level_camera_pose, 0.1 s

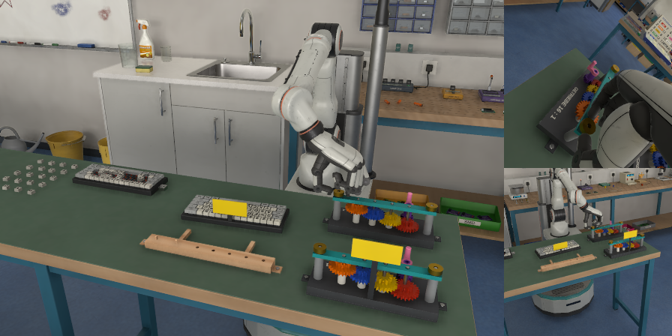R 233 568 1060, -1 100 -3, 98 0 -19, 17, tips 24 39 154, 24 93 156, 9 62 105, -14 57 94, -30 56 85. Base. Camera 1513, 0 41 91, 100 0 0
R558642515499600497598500481017t500500500i500500500m500500500r500500500l500500500 B500500500

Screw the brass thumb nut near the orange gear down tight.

R559642515500600499597500523017i500499500
